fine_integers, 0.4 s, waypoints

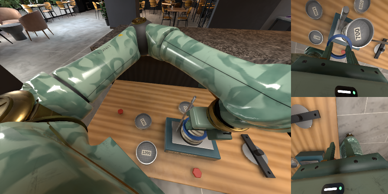R 408 -333 170, 0 -1 -100, -76 -65 1, 30. L 372 13 272, 20 15 -97, 61 -79 0, 40. Base. Camera 158 50 575, 51 43 -74, 64 -77 0
40842,-33339,16982,28474,-13107,40,3027,37237,1274,27214,-28741,-9819,-3722,4029,0,0,0

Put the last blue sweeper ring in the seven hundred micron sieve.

40857,-33305,17020,28482,-13111,41,3027,44463,-693,26181,-29400,-8321,-3847,4440,7,9,0
